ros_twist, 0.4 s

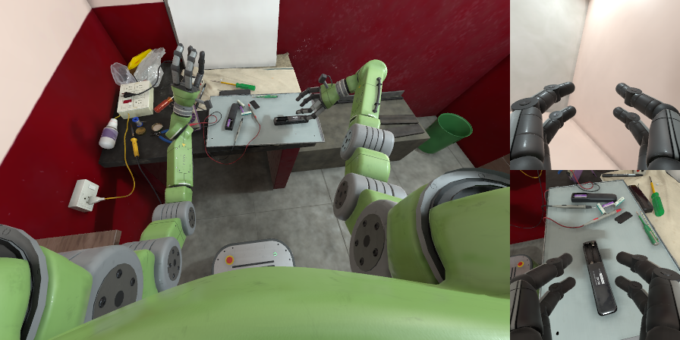R 656 -271 820, 17 75 -64, 97 -23 0, 56, tips 18 -36 146, 18 36 147, -18 36 146, -18 -36 146. L 660 106 1068, 45 -40 80, 82 -17 -54, 52, tips 18 34 147, 18 -34 147, -18 -34 147, -18 34 147. Camera 98 -9 1387, 46 -6 -89, -12 -99 0

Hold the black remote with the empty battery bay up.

right_twist: {linear: {x: 0.001, y: 0.001, z: 0.000}, angular: {x: 0.00, y: 0.00, z: 0.00}}
right_gripper: {position: 0.056}
right_thumb: {thumb_x: 0.000, thumb_y: 0.000, thumb_z: 0.000}
right_index: {index_x: 0.000, index_y: 0.000, index_z: 0.000}
right_middle: {middle_x: 0.000, middle_y: 0.000, middle_z: 0.000}
right_ring: {ring_x: 0.000, ring_y: 0.000, ring_z: 0.000}
left_twist: {linear: {x: -0.058, y: 0.113, z: 0.032}, angular: {x: 0.08, y: -0.76, z: -0.28}}
left_gripper: {position: 0.052}
left_thumb: {thumb_x: 0.000, thumb_y: 0.000, thumb_z: 0.000}
left_index: {index_x: 0.000, index_y: 0.000, index_z: 0.000}
left_middle: {middle_x: 0.000, middle_y: 0.000, middle_z: 0.000}
left_ring: {ring_x: 0.000, ring_y: 0.000, ring_z: 0.000}
